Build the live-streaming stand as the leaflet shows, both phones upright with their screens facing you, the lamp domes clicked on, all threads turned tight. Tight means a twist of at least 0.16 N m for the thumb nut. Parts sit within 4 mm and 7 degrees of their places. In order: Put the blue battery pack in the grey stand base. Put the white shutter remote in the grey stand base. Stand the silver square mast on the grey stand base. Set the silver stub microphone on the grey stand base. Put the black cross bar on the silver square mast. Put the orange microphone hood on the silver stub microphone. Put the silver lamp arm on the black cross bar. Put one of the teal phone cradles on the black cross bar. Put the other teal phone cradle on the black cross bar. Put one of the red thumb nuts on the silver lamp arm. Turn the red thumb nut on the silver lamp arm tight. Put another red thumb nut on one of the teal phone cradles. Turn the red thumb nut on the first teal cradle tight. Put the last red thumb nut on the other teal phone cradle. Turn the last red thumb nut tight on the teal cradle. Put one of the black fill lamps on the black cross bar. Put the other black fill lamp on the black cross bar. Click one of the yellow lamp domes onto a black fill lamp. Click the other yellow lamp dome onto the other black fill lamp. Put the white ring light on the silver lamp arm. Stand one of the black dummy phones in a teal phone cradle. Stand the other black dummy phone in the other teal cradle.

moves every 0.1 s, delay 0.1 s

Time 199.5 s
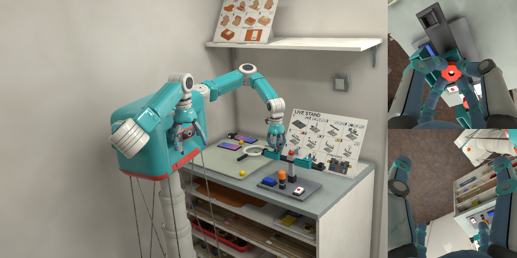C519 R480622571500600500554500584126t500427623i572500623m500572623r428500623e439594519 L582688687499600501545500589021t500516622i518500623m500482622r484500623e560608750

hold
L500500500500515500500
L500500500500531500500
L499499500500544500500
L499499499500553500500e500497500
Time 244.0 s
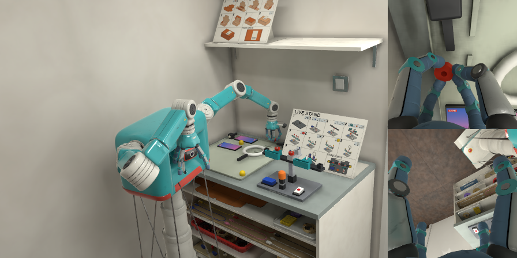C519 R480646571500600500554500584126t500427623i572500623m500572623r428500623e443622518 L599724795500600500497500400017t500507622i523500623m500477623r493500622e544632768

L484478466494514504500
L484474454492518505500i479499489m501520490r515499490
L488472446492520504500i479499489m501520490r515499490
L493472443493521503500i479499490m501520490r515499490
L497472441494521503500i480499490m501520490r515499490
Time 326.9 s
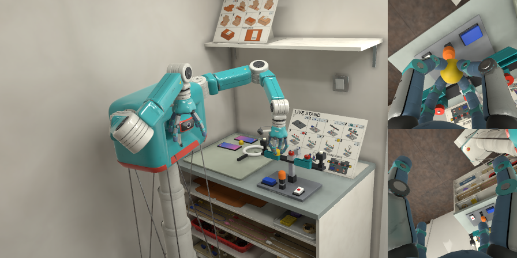C519 R480614571500600500554500584126t500427623i572500623m500572623r428500623e443590518 L579679656492600502414492551022t500517622i518500622m500481623r482500623e571600723

L547485480501483498500e502499472
L548486482500483497500
L548488486500484496500
L547490489500485496500
L544494492499486497500
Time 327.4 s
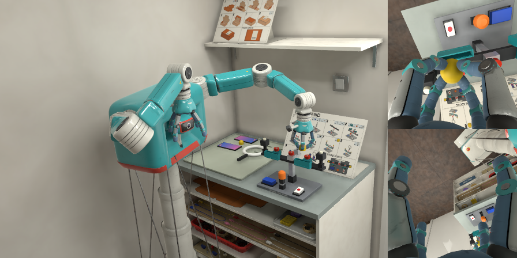C519 R480614571500600500554500584126t500427623i572500623m500572623r428500623e443591518 L605672646495600502403495522022t500517622i518500622m500481623r482500623e572601707

L539497495499488497500
L531500498500490496500
L521503501500493497500
L513503502499496498500
L505501501
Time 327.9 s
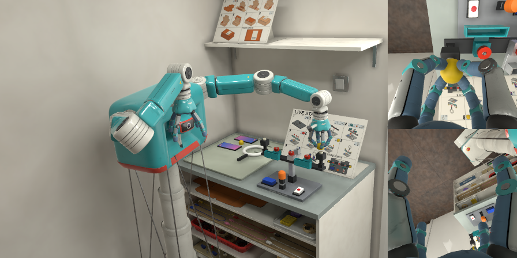C519 R480614571500600500554500584126t500427623i572500623m500572623r428500623e443591519 L622673644499600500400499504022t500517622i518500622m500481623r482500623e571606694

L501499501500499499500
hold
L499498500
L498499500
L497502500499500499500
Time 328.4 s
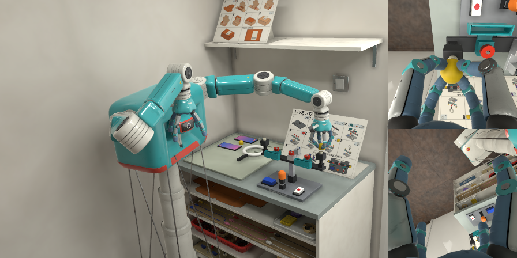C519 R480614571499600500554500584126t500427623i572500623m500572623r428500623e443591519 L623673644500600500400500502022t500517622i518500622m500481623r482500623e571607693

L497504501
L498505501
L499505500
L499505500
L499505500
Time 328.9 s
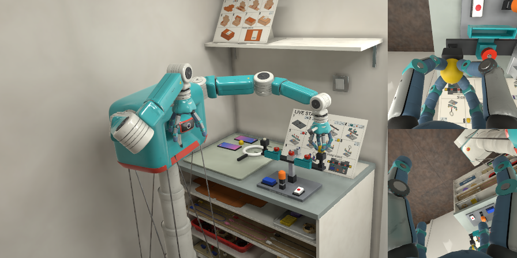C519 R480614571499600500554500584126t500427623i572500623m500572623r428500623e443591518 L623676643501600499400501502022t500517622i518500622m500481623r482500623e572608694

L499505501
L499506501
L499507500
L500508500
L500510501
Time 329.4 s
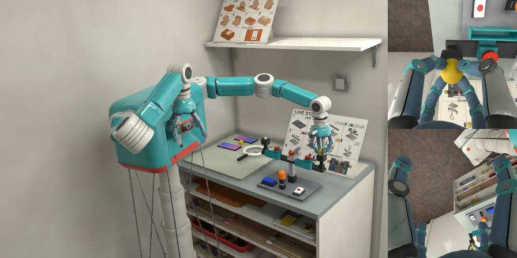C519 R480614571500600500554500584126t500427623i572500623m500572623r428500623e443591519 L623679643501600499400501502022t500517622i518500622m500481623r482500622e571611694

L499511501501500501500
L499512502502500502500
L499513502t500477485i465499474m501535473r534499474
L499514502502500501500
L499514502502501502500
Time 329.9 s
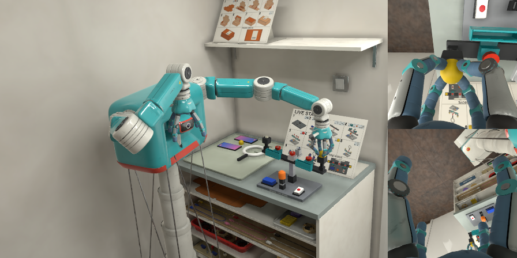C519 R480614571500600500554500584126t500427623i572500623m500572623r428500623e443591518 L624682642500600499400500502023t500517622i519500622m500481622r482500622e571613690

L499515503m500535474
hold
hold
L497509504501500500500
L496503505500500499500e505494512
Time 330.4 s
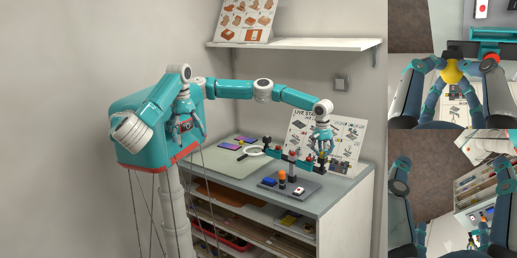C519 R480614571500600500554500584126t500427623i572500623m500572623r428500623e443591518 L624682642499600500400499503023t500517622i519500622m500481622r482500622e570615687

L496498506e503490515
L496494506499500500500e504491513
L497491504
L498489503
L498488501
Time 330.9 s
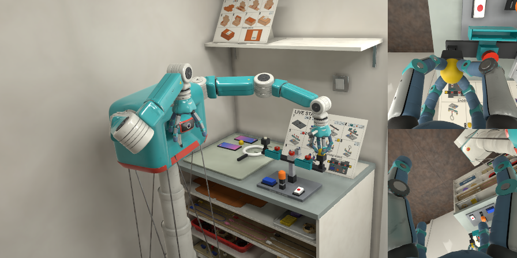C519 R480614571499600500554500584126t500427623i572500623m500572623r428500623e443591518 L623679643501600499400501503022t500517622i518500622m500481622r482500622e571610693

L499489501
L500492501
hold
L499497500
hold
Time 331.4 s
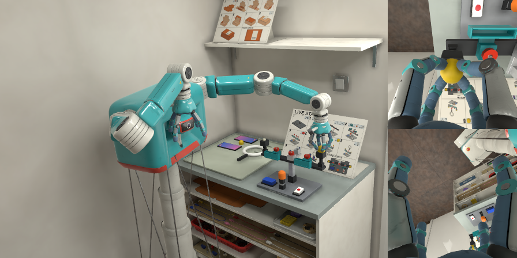C519 R480614571499600500554500584126t500427623i572500623m500572623r428500623e443591518 L623676644500600499400500503022t500517622i518500622m500481622r482500622e572608694

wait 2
L499502501
L499504501
L499505500
L499504500
L499502501
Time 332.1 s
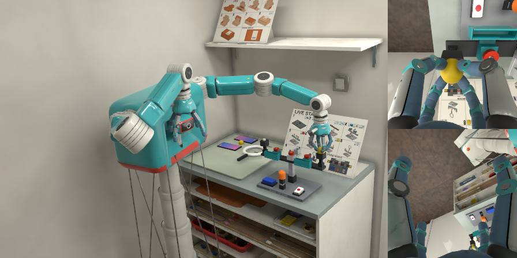C519 R480614571499600500554500584126t500427623i572500623m500572623r428500623e443591518 L623677643500600499400500503022t500517622i518500622m500481622r482500622e571609694

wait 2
Lt500482489i472500482m500528482r527500482
L499498500t500493497i489500496m500510496r510500496
L499497500t500501500i501500500m500499500r499500500
L499496501t500502500i502500500m500498500r499500500
L499494501t500503500i503500500m500498500r498500500
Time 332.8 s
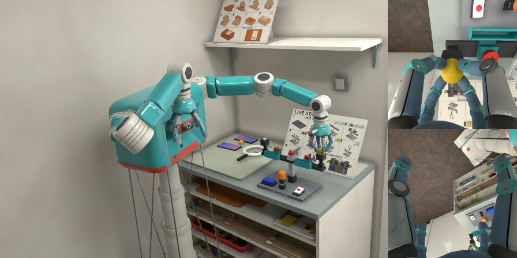C519 R480614571499600500554500584126t500427623i572500623m500572623r428500623e443591518 L623678643500600499400500503025t500519622i520500623m500480623r481500623e571609694

L500490501t500503500i503500500m500497500r497500500
L500483500t500508501i508500500m500493500r492500500
L499480500i507500500
L498485501m500495500r494500500
L499494501t500503500
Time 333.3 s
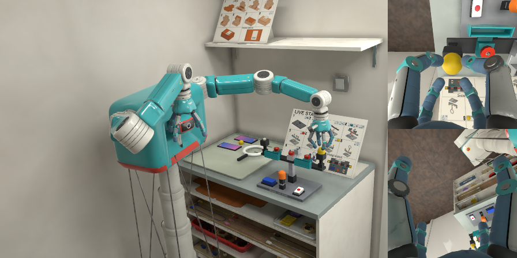C519 R480614571499600500554500584126t500427623i572500623m500572623r428500623e443591518 L623672643500600499400501503039t500526623i527500623m500474623r474500623e572606695

hold
Lm500499500
hold
hold
R499500501
R499504501e500505500 L499498501e500500501
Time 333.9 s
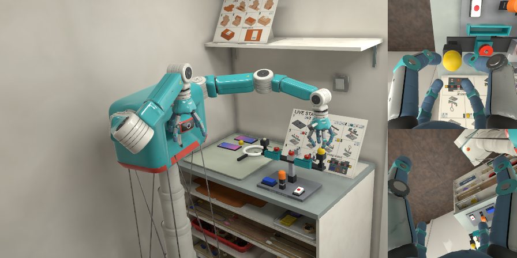C519 R480614571500600500554500584126t500427623i572500623m500572623r428500623e443591518 L623671643500600499400500503045t500529623i529500623m500471623r471500623e572605695

R499508500e500510500 Le500502501
R499510500e500513500 L499497500e500504501
R499512501e501515500 Le500506501
R499515501e501517500 Le500508502
R499517501e500518500 Le500508501
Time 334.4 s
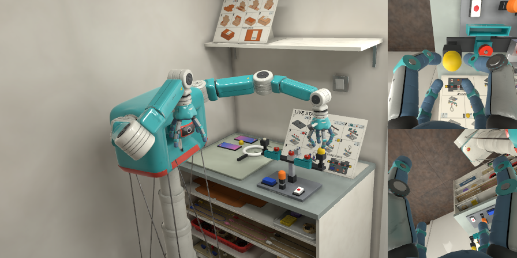C519 R480620571500600500554500584126t500427623i572500623m500572623r428500623e443596518 L622671643500600499400500503045t500529623i529500623m500471623r471500623e571607695

R499518501e500519500 Le499509501
R499519500e500520500 Le499510501
R499519500e500520500 Le499510500
R499518501e500520500 Le499510500
R499516501e501519500 Le499511500
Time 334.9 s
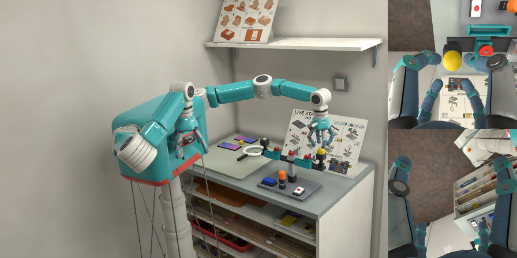C519 R480631571499600500554500584126t500427623i572500623m500572623r428500623e443606518 L623671643501600499400501503045t500529623i529500623m500471623r471500623e571612696

R499514501e501517500 L499499501e499510500
R499512501e500514500 Le499508499
R499509500e500511500
R499505500e500507500
R499502501
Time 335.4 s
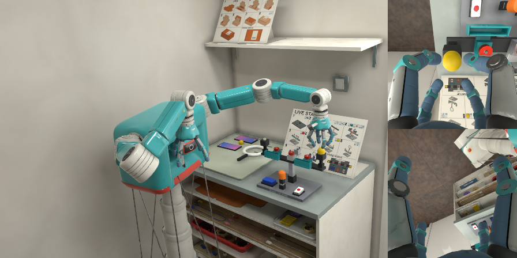C519 R480638571499600500554500584126t500427623i572500623m500572623r428500623e444615518 L622671643501600499400501503045t500529623i529500623m500471623r471500623e571617695

hold
hold
hold
L497496509501501499500t500499500
L494492520502503497500
L491493533504505495500
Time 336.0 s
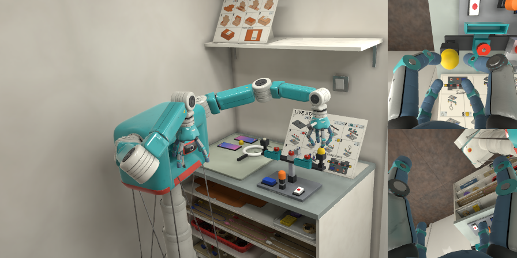C519 R481639571499600500554500584126t500427623i572500623m500572623r428500623e444616518 L622670646502600500400502504045t500529623i529500623m500471623r471500623e571617697

L488498542505507493500
L487503548507509492500
L487506550508511491500
L487508552510513491500
L486510553511514491500
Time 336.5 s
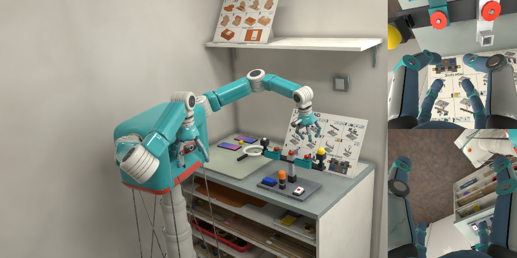C519 R480639571499600500554500584126t500427623i572500623m500572623r428500623e444616518 L616671670518598511403515521044t500528623i529500623m500471623r471500623e568611723

L485512554512515491500e483494543
L485512555514517492500m500501500e481496541
L485513554515518493500
L484515555516519494500
L484515555516520496500
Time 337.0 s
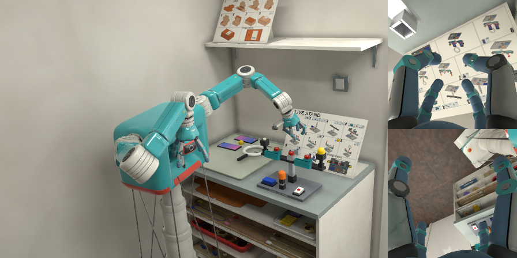C519 R480639571499600500554500584126t500427623i572500623m500572623r428500623e444616518 L609678700538589526418520554043t500528623i529500623m500471623r471500623e558609747

L483515555517522497500
L482516554518523498500
L482517554519524499500
L482517553519525501500
L481517552519526502500
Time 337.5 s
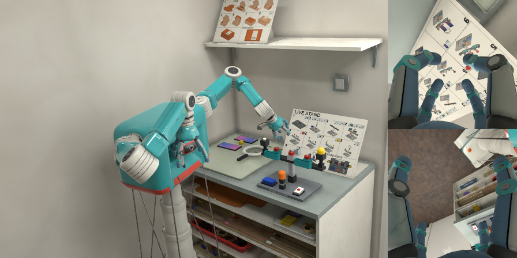C519 R480639571499600500554500584126t500427623i572500623m500572623r428500623e444616518 L599687730555577533450498587043t500528623i529500623m500472623r471500623e541613767

L480516551519527504500
L480516550519528506500e455496521
L479517549518528508500
L479517548517528509500
L477517548517529511500
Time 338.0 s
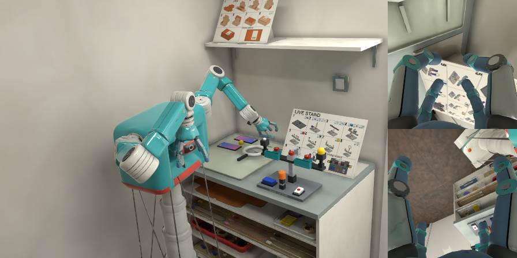C519 R480639571500600500554500584126t500427623i572500623m500572623r428500623e444616518 L588697757563573527501464593043t500528623i529500623m500472623r471500623e517611779

L477516547516529512500
L476516545514529514500
L476516544513528516500
L476516544511528517500
L475516542509528518500
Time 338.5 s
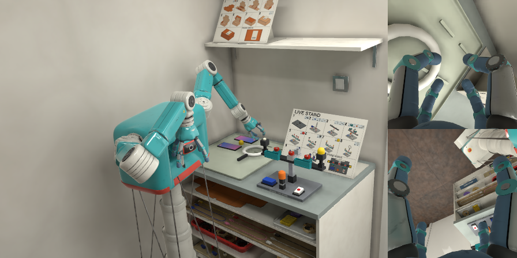C519 R480639571500600500554500584126t500427623i572500623m500572623r428500623e444616518 L575707781554583516558450564043t500528623i529500623m500472623r471500623e507602778

L474516541507526519500
L474516541506525520500
L475516540504524521500
L475516538502523522500
L478515534500520520500
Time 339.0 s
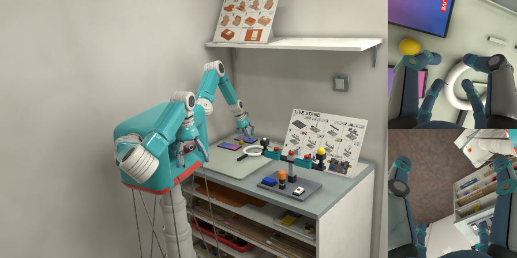C519 R480639571500600500554500584126t500427623i572500623m500572623r428500623e444616518 L560717803525597505594474522043t500528623i529500623m500472623r471500623e518602775

L482514529499516517500
L488513522499511513500
L493511514499507509500
L496506507
L498501502500501501500
